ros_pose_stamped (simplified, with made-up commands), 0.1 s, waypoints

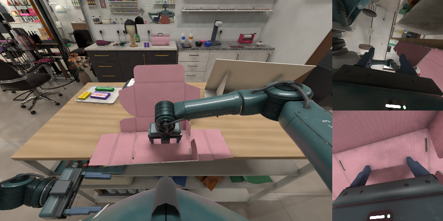R 417 4 857, 22 1 -98, 3 -100 0, 101. L 217 188 886, 5 -97 -23, 100 5 1, 70. Base. Head 0 41. Camera 111 -1 1298, 75 0 -66, 0 -100 0
right_pose: {position: {x: 0.4172, y: 0.0038, z: 0.8565}, orientation: {x: -0.994, y: -0.017, z: -0.111, w: 0.002}}
right_gripper: {position: 0.1009}
left_pose: {position: {x: 0.2169, y: 0.1878, z: 0.8857}, orientation: {x: 0.542, y: 0.567, z: -0.425, w: 0.452}}
left_gripper: {position: 0.0705}
base: {forward: 0.0000, left: 0.0000, turn_left: 0.000}
head: {pan: -0.001, tilt: 0.719}

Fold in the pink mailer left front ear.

right_pose: {position: {x: 0.4173, y: 0.0039, z: 0.8454}, orientation: {x: -0.994, y: -0.017, z: -0.107, w: 0.003}}
right_gripper: {position: 0.1010}
left_pose: {position: {x: 0.2183, y: 0.1888, z: 0.8858}, orientation: {x: 0.542, y: 0.567, z: -0.425, w: 0.451}}
base: {forward: 0.0001, left: 0.0000, turn_left: 0.000}
head: {pan: -0.003, tilt: 0.719}
